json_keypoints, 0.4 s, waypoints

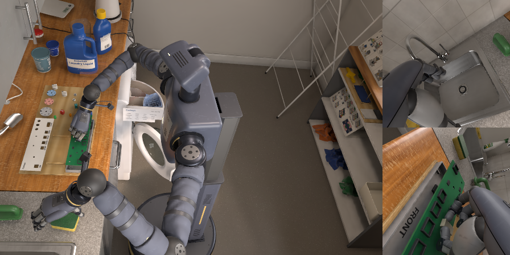R 490 -177 64, 43 -1 -90, 8 100 3, 3, tips 18 34 106, 18 58 108, 6 45 63, -10 43 56, -22 42 51. L 489 388 402, 0 0 -100, -100 0 0, 96, tips 15 12 123, 21 -106 124, 4 -106 125, -13 -107 122, -28 -104 102. Base. Camera 323 920 1431, -21 -62 -76, -98 17 13
{"right": {"points": [438.2, -176.5, 172.4, 488.7, -188.7, 63.6, 490.6, -165.8, 64.4], "thumb": [17.5, 33.5, 106.3], "index": [18.3, 58.3, 108.1], "middle": [6.3, 44.7, 62.9], "ring": [-10.0, 42.9, 55.9], "little": [-21.7, 41.6, 50.9]}, "left": {"points": [489.1, 387.6, 522.4, 431.0, 387.5, 402.4, 547.0, 387.6, 402.3], "thumb": [15.1, 12.0, 123.1], "index": [21.1, -105.7, 124.2], "middle": [4.0, -106.2, 125.3], "ring": [-12.5, -106.9, 121.5], "little": [-28.1, -104.4, 102.2]}, "base": [0.0, 0.0, 0.000]}

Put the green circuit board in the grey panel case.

{"right": {"points": [438.8, -176.9, 161.8, 487.8, -186.5, 52.2, 489.4, -166.6, 53.0], "thumb": [18.5, 43.7, 100.9], "index": [20.3, 47.7, 102.3], "middle": [6.3, 44.5, 62.7], "ring": [-10.1, 43.1, 55.8], "little": [-21.3, 41.7, 50.8]}, "left": {"points": [489.2, 387.8, 522.2, 431.1, 387.6, 402.3, 547.1, 387.8, 402.2]}}
